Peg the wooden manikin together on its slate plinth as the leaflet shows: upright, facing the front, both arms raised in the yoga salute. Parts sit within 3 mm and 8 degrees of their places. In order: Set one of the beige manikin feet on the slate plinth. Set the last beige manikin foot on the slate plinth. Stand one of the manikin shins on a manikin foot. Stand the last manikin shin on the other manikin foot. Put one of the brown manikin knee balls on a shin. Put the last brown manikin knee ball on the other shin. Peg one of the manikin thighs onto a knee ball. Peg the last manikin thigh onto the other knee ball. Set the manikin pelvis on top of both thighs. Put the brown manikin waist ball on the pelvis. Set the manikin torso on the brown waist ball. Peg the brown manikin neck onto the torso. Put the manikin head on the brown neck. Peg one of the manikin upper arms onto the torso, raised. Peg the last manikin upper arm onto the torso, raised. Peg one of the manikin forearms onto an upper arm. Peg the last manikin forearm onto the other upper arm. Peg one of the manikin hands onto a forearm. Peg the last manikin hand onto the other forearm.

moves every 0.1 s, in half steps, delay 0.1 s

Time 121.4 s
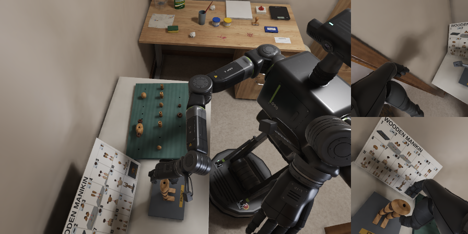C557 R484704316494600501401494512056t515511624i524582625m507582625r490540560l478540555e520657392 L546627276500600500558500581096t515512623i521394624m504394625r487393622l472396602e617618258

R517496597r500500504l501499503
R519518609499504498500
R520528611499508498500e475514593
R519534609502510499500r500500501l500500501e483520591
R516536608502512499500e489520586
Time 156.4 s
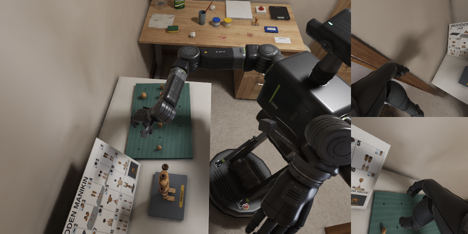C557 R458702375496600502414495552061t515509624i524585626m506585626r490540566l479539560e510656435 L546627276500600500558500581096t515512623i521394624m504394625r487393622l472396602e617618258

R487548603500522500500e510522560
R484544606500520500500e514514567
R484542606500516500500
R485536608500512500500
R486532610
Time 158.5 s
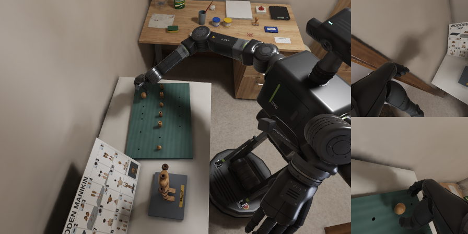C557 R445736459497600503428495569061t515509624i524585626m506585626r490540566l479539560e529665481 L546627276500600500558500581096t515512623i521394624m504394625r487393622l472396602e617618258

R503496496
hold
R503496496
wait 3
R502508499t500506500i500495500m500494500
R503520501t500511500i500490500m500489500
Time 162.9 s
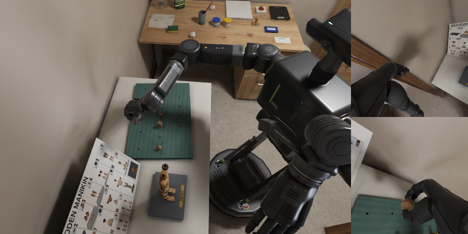C557 R447707387496600503408495540024t514527624i524565625m506566625r490543556l478542551e512658447 L546627276500600500558500582096t515512623i521394624m504394625r487393622l472396602e617618258

R526460395500476500500e492480430
R533460401500476500500e495478436
R538456402500476500500e498476443
R546458405500476500500e500480442
R548452409500478500500
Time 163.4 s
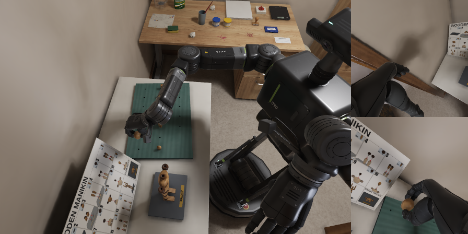C557 R454697360496600503402495520024t514527624i524565625m506566625r490543556l478542551e510653431 L546627276500600500558500582096t515512623i521394624m504394625r487393622l472396602e618618258

R552448411500480500500
R553454413500480500500
R557450413500480500500
R559450417500482500500e514472435
R559450417500484500500e520468436
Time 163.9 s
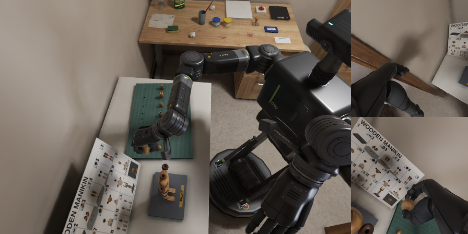C557 R468685337495600503400495502024t514527624i524565625m506566625r490543556l478542551e512648415 L546627276500600500558500581096t515512623i521394624m504394625r487393622l472396602e617618258

R560452418499486498500e523472430
R556460425499490498500e527476428
R551464432
R537480450
R526492467
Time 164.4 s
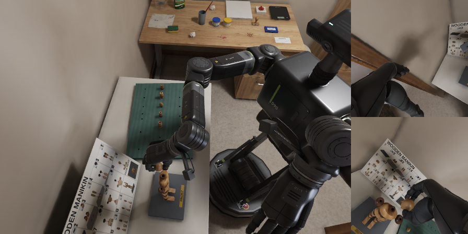C557 R482675317496600502400496493024t514527624i524565625m506566625r490543556l478542551e518641398 L546627276500600500558500581096t515512623i521394624m504394625r487393622l472396602e617618258

R511498486
hold
hold
hold
hold
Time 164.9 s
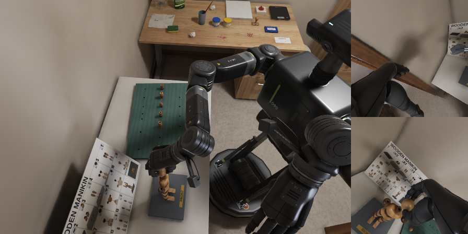C557 R484675314496600502400496493024t514527624i524565625m506566625r490543556l478542551e520640393 L546627276500600500558500581096t515512623i521394624m504394625r487393622l472396602e617618258

R504498503
hold
R503506505
R504512507501500502500
R504514507
R503512505
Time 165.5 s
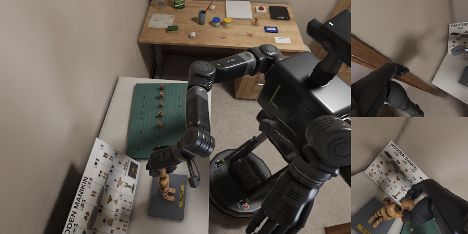C557 R484677314495600502400495493024t514527624i524565625m506566625r490543556l478542551e520641394 L546627276500600500558500581096t515512623i521394624m504394625r487393622l472396602e617618258

R502510504
R502510504t500515496
R501506502
hold
hold
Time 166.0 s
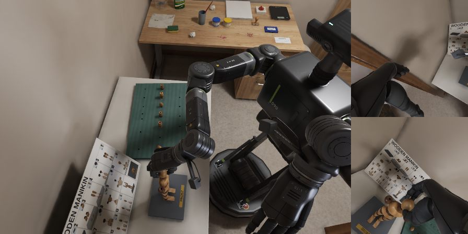C557 R484680314495600502400495493024t514527624i524565625m506566625r490543556l478542551e519643394 L546627276500600500558500581096t515512623i521394624m504394625r487393622l472396602e617618258

hold
hold
R502498504
R501498506
R502498508
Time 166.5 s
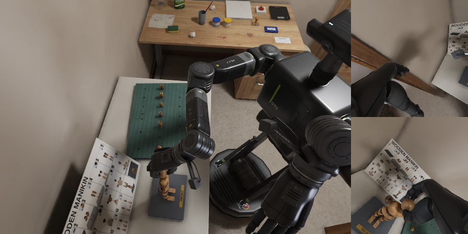C557 R484680314495600502400495493024t514527624i524565625m506566625r490543556l478542551e519643394 L546627276500600500558500581096t515512623i521394624m504394625r487393622l472396602e617618258

hold
hold
hold
R499504503t500509498i499496499m500496499
R502508504t500501500i500499500m500499500
R502508504t500499500i500501500m500501500
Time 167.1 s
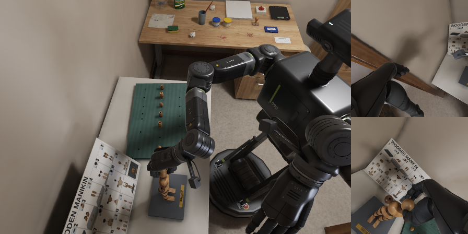C557 R484680315495600502400495493024t514527624i524566625m506566625r490543556l478542551e519643395 L546627276500600500558500581096t515512623i521394624m504394625r487393622l472396602e617618258

R502504504t500499500i500502500m500502500
Rt500499500i500502500m500502500
R502494504t500498500i500503500m500503500
R502476504t501492500i500508500m500508500r500499502l500499501
R500456504i500508500m500508500r500498506l501498505
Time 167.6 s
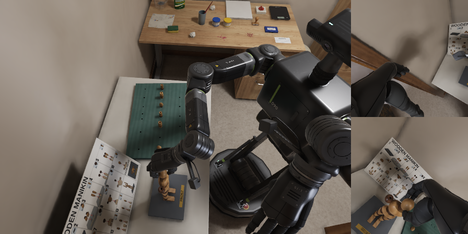C557 R484682315495600502400495493030t514524624i524568625m506569625r490543556l478542551e519644395 L546627276500600500558500581096t515512623i521394624m504394625r487393622l472396602e617618258

R498448514500502500500i500506500r500499505l500498504
R496454529500504500500r500499503l501498504e496474515
R493484553500508500500r500498503l501498503e484488544
R489516575500510500500r500498503l501499503
R484546589500514500500r500499503
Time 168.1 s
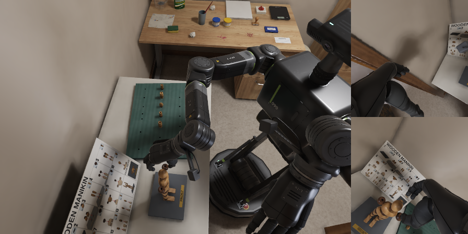C557 R483672320495600502400495496045t514517624i524577625m506577626r490540562l479539556e518639398 L546627276500600500558500581096t515512623i521394624m504394625r487393622l472396602e617617258

R483558591498516501500
R486564592500520500500l500500501
R488564591500520500500r500501501e483532569
R489562590499522498500r500501501l500501501
R490562592499522498500
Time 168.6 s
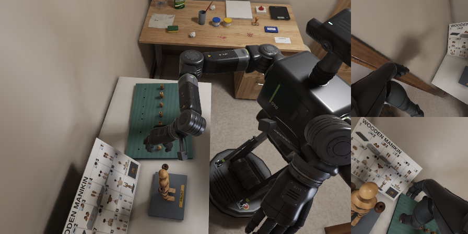C557 R479687342495600502401494511045t514517624i524577625m506577626r490540565l479538559e511648417 L546627276500600500558500581096t515512623i521394624m504394625r487393622l472396602e617618258

R490558592500524500500
R491560594500524500500
R493560593500522500500
R494560595500522500500e506528571
R493560593500522500500e509522567
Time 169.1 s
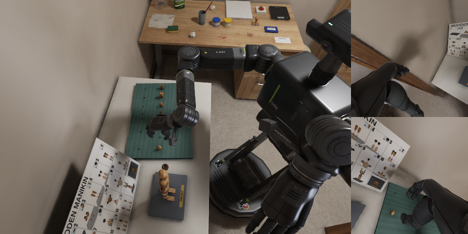C557 R477703365495600503405495530045t514517624i524577625m506577626r490540566l479539559e510657435 L546627276500600500558500581096t515512623i521394624m504394625r487393622l472396602e617618258

R493558593500522500500
R495560592500520500500
R495558592500520500500
R493562593500518500500
R495562588500514500500e523520560
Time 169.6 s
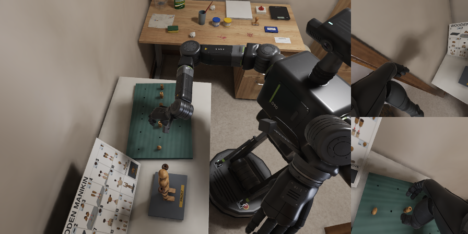C557 R475718389496600503412495548045t514517624i524577625m506577626r490540566l479539559e514663453 L546627276500600500558500581096t515512623i521394624m504394625r487393622l472396602e617618258

R495562579501510502500e522514552
R497558564499508503500e520510544
R499548543e514512529
R501534524500502500500
R500518509
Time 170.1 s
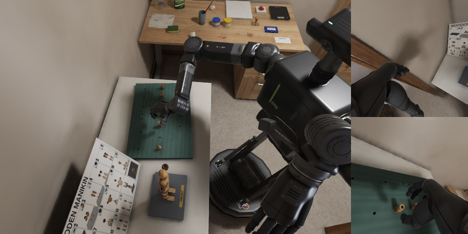C557 R473734406495600503417494555045t514517624i524577625m506577626r490540566l479539559e519667465 L546627276500600500558500581096t515512623i521394624m504394625r487393622l472396602e617618258

R501504502
hold
hold
hold
hold
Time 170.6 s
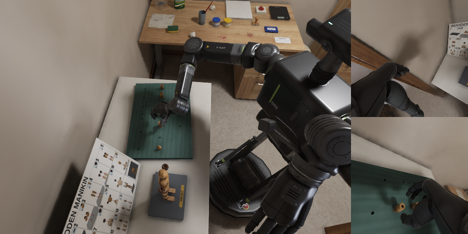C557 R473736408495600503417494555045t514517624i524577625m506577626r490540566l479539559e519668465 L546627276500600500558500581096t515512623i521394624m504394625r487393622l472396602e617618258

hold
R501498497
hold
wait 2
R502510499t501503500i500497500m501497500
R502522499t501508500i500492500m501491500
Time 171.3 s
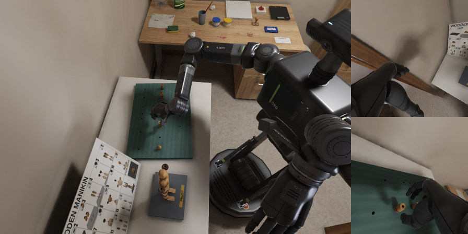C557 R473736407495600503417494555045t515517624i524577625m506577626r490540566l479539559e519669465 L546627276500600500558500581096t515512623i521394624m504394625r487393622l472396602e617618258

R502530499t500512500i500488500m500488500
R502528499t500511500i500488500m500487500
R502524499t500510500i500488500m500489500
R502516499t500508500i500494500m500494500
Rt500499500i500496500m500498500
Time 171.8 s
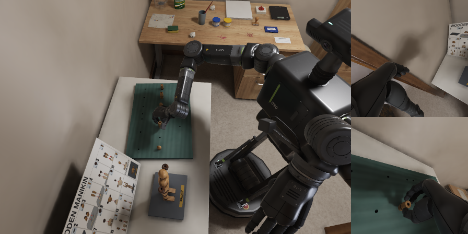C557 R473743407495600503417494555015t515531625i524560626m507560626r490540566l479539559e519672463 L546627276500600500558500581096t515512623i521394624m504394625r487393622l472396602e617618258

R503502501t501504498i499497499m500496498
Rt501511496i498494497m499493496r500500497l500500497
Rt502517494i498493497m499492496
Rr500500497l501500497
Ri499492498m500492497r500500497l501501498
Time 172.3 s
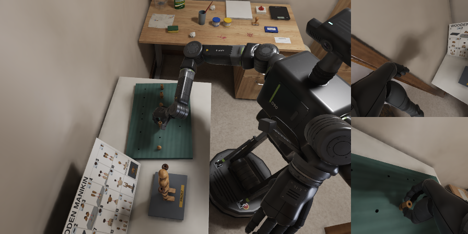C557 R473744407495600503417494555012t515532624i524559625m506559625r490540563l479539557e519672463 L546627276500600500558500581096t515512623i521394624m504394625r487393622l472396602e617618258

Rr500500497l501501498
Ri498491497r500500497l500500498
Rt501514496r500500497l500500498
hold
Rr500501498l500501498
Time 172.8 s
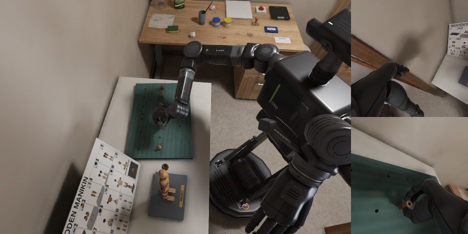C557 R473744407495600503417494555012t515532624i524559625m506559625r490540559l479540553e519672463 L546627276500600500558500581096t515512623i521394624m504394625r487393622l472396602e617618258

R503490501
R503476501
R497454495t501516495r499501499l500501499
R494436483
R486424467e485470479
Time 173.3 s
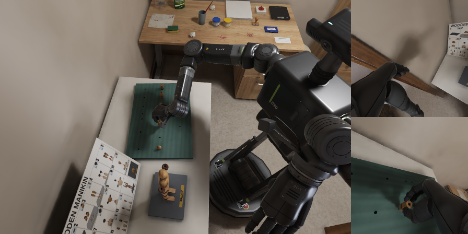C557 R473738406495600503417494555012t515532624i524559625m506559625r490541557l478542551e519671464 L546627276500600500558500581096t515512623i521394624m504394625r487393622l472396602e617618258

R478420446t500516495r500501499e477468458
R468418431e473466442
R469422424
R469422421500494500500
R473426420500486500500
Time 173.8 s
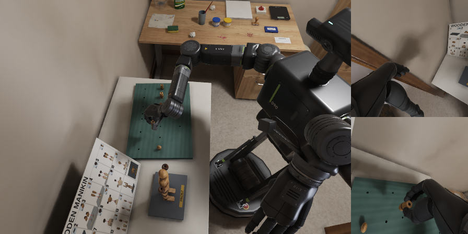C557 R466719391496600503417495555012t515532624i524559625m506559625r490542556l478542551e514663452 L546627276500600500558500581096t515512623i521394624m504394625r487393622l472396602e617618258

R477428420500480500500
R481428413498476501500
R486434413498472501500
R489436411498468501500e495464440
R492436408501466502500
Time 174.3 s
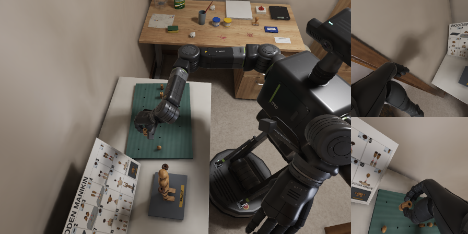C557 R460702369496600502407495537012t515532624i524559625m506559625r490542556l478542551e510656436 L546627276500600500558500581096t515512623i521394624m504394625r487393622l472396602e617618258

R496436408501464502500
R500436406498462501500
R502440410498462501500
R503442409498462501500
R505442408498464501500
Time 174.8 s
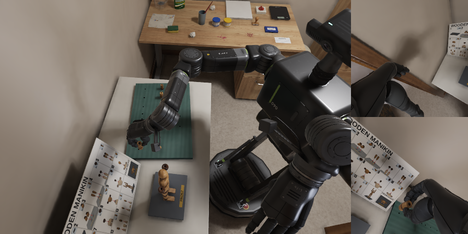C557 R459686345495600501400495506012t514532624i524559625m506559625r490542556l478542551e511648420 L546627276500600500558500581096t515512623i521394624m504394625r487393622l472396602e617618258

R509444406498464501500e519468430
R513446406498464501500
R522446406498464501500
R532450408498466501500
R548462418499470503500
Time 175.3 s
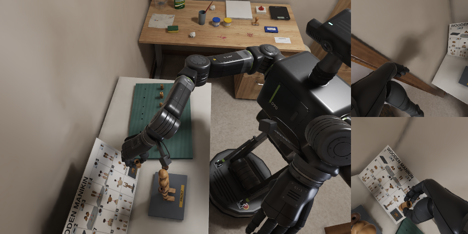C557 R462673320496600499404495474012t514532624i524559625m506559625r490542556l478542551e516641402 L546627276500600500558500582096t515512623i521394624m504394625r487393622l472396602e617618258

R568476430498472501500
R578496450500478500500
R580516467500482500500e500506496
R563530479500488500500e497510504
R538534490
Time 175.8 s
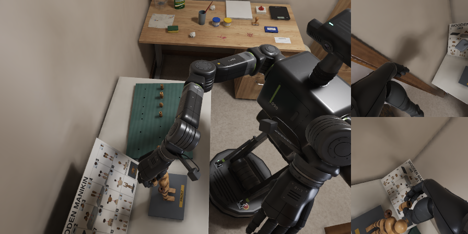C557 R479671305495600498411495455012t514532624i524559625m506559625r490542556l478542551e520640393 L546627276500600500558500581096t515512623i521394624m504394625r487393622l472396602e617618258

R517528498
hold
hold
hold
hold
hold
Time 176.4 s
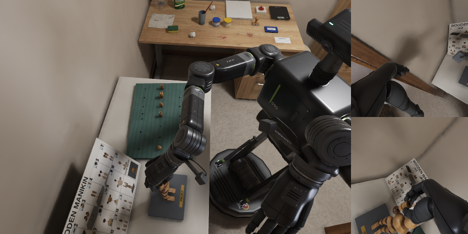C557 R483676304496600498412495454012t514532624i524559625m506559625r490542556l478542551e519642394 L546627276500600500558500581096t515512623i521394624m504394625r487393622l472396602e617618258

hold
R500498504
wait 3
R503504505498500501500
R501510506
R501512506
R502510504
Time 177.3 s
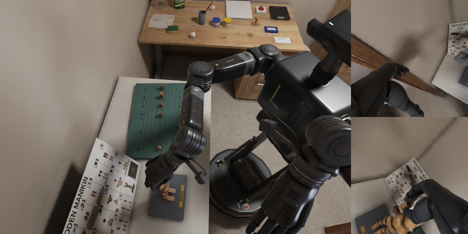C557 R482678304495600497411494454012t514532624i524559625m506559625r490542556l478542551e519643395 L546627276500600500558500581096t515512623i521394624m504394625r487393622l472396602e617618258

R502512504
R502512504
R502508504499500503500
hold
hold
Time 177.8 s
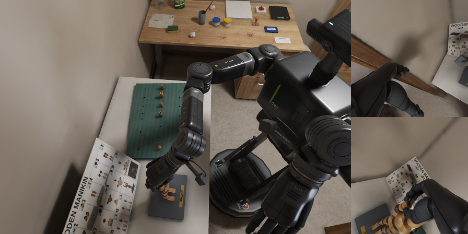C557 R483681304494600497412493454012t514532624i524559625m506559625r490542556l478542551e518645396 L546627276500600500558500581096t515512623i521394624m504394625r487393622l472396602e617618258

hold
R502502504t501508498i499496499m500496499
R502506504t500499500i500499500m500499500
R500508504i500501500m500501500
R499504503t500499500i500502500m500502500
Rt500499500i500503500m500503500
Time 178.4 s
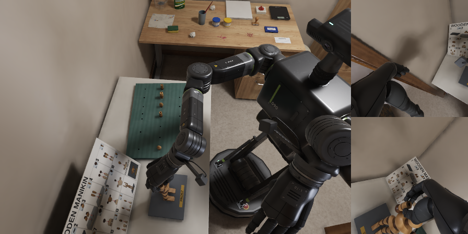C557 R483682304494600497412493454015t514530624i524560626m506560626r490542556l478542551e518646396 L546627276500600500558500581096t515512623i521394624m504394625r487393622l472396602e617618258

R504492503t500498500i500503500
R502474504t500492500i500509500m500509500r500500503l500498502
R502452508t500487500i500514500m500514499r500499504l501497503
R500434522500504500500i500512500m500513499r500498507l501498505
R498430541500508500500t501495500
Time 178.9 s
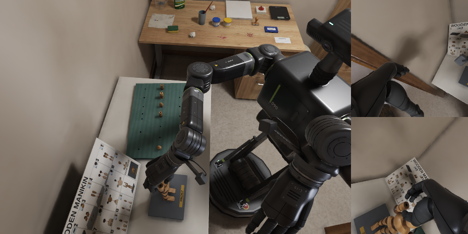C557 R482678304494600497412493454033t514522624i524570626m506570626r490542559l478540553e518644396 L546627276500600500558500581096t515512623i521394624m504394625r487393622l472396602e617618258

R497458571500514500500r500500503e482476549
R496494594499518498500r500500502l500500502e473492576
R494526608499520498500r500500502
R495542610502522499500r500500502l500500502
R496550607502526499500l500500502
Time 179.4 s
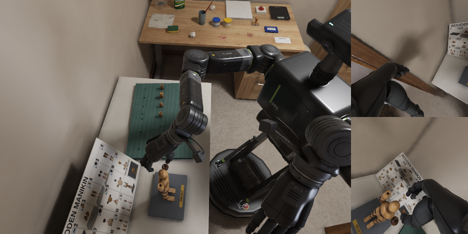C557 R481671322494600497407493465046t515517624i524577626m506577625r490540565l479539558e514640411 L546627276500600500558500581096t515512623i521394624m504394625r487393622l472396602e617618258

R498552606502528499500
R498552606499530498500
R498552606499530498500e496522576
R498550608502532499500
R498550608502532499500
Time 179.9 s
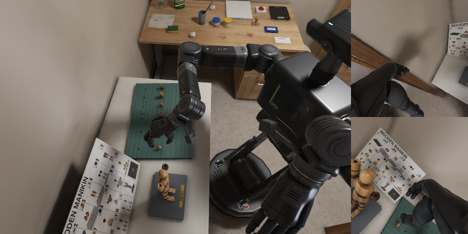C557 R480684348494600498401494488046t515517624i524577626m506577625r490541566l478539559e510647432 L546627276500600500558500581096t515512623i521394624m504394625r487393622l472396602e617618258

R498550608502532499500
R498550608502532499500
R499548606500534500500
R498548604500532500500e518518567
R498548606499530498500
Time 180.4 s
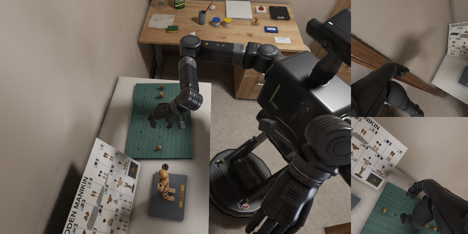C557 R480697376494600500402494517046t515517624i524577626m506577625r490541566l478539559e512654450 L546627276500600500558500581096t515512623i521394624m504394625r487393622l472396602e617618258

R498546606501530497500
R497546609502528499500
R496544607502526499500
R495542610500524500500e539506570
R494540608500522500500
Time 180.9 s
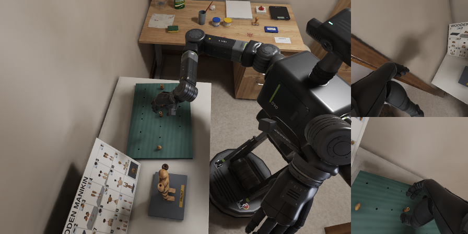C557 R478710403495600502409495541046t515517624i524577626m506577625r490541566l478539559e520659469 L546627276500600500558500581096t515512623i521394624m504394625r487393622l472396602e617618258

R494538608500520500500
R491538607500516500500
R489534608501510502500
R490534610
R489536608
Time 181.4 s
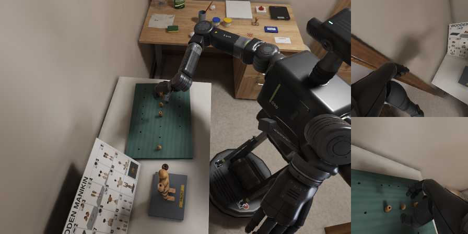C557 R476720431495600503417495555046t515517624i524577626m506577625r490541566l478539559e532660487 L546627276500600500558500581096t515512623i521394624m504394625r487393622l472396602e617618258

R490540606500500500500
R491544594
R491546581
R496542554
R499532530
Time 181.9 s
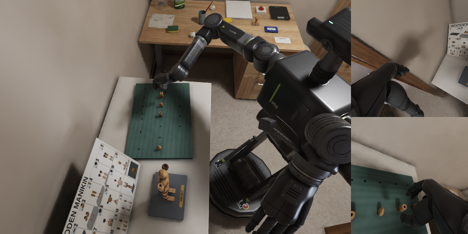C557 R473731456495600503417495555046t515517624i524577626m506577625r490541566l478539559e545658498 L546627277500600500558500581096t515512623i521394624m504394625r487393622l472396602e617618258

R500518509
hold
hold
hold
hold
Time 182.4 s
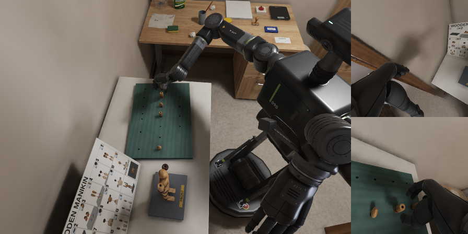C557 R473736460495600503417494555045t515517624i524577626m506577625r490541566l478539559e546658498 L546627276500600500558500581096t515512623i521394624m504394625r487393622l472396602e617618258

hold
R501498497
R502498495
hold
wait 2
R502510499t500504500i500495499m500497500
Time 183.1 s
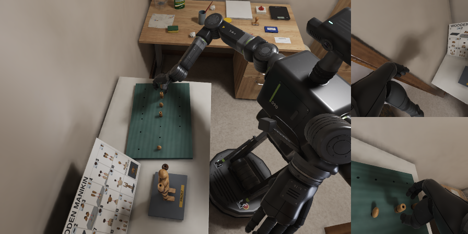C557 R473736459495600503417494555045t515517624i524577626m506577625r490541566l478539559e546658498 L546627276500600500558500581096t515512623i521394624m504394625r487393622l472396602e617618258

R503524496t500509500i500490499m500491500
R503530496t500512500i500488500m500489500
R501528497t500511500i500489500m500489500
R501524497t500510500i500490500m500488500
R502518499502500499500t500505500i500495500m500495500
